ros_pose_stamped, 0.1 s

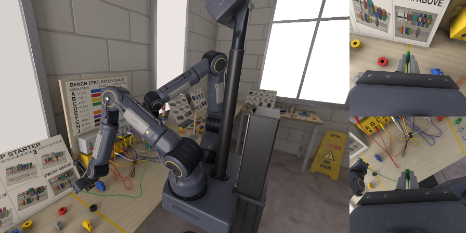R 335 77 300, 34 -17 -93, -44 -90 0, 11. L 560 323 67, 69 8 -72, 11 -99 0, 11. Base. Camera -167 678 679, 47 -82 -32, -86 -51 4
right_pose: {position: {x: 0.3345, y: 0.0774, z: 0.3005}, orientation: {x: 0.956, y: -0.223, z: 0.188, w: 0.044}}
right_gripper: {position: 0.0106}
left_pose: {position: {x: 0.5601, y: 0.3230, z: 0.0667}, orientation: {x: -0.925, y: -0.050, z: -0.376, w: 0.021}}
left_gripper: {position: 0.0110}
base: {forward: 0.0000, left: 0.0000, turn_left: 0.000}

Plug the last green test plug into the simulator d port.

right_pose: {position: {x: 0.3343, y: 0.0775, z: 0.3089}, orientation: {x: 0.958, y: -0.211, z: 0.189, w: 0.039}}
right_gripper: {position: 0.0000}
left_pose: {position: {x: 0.5577, y: 0.3223, z: 0.1191}, orientation: {x: -0.925, y: -0.049, z: -0.377, w: 0.019}}
left_gripper: {position: 0.0000}
base: {forward: 0.0001, left: 0.0001, turn_left: 0.000}
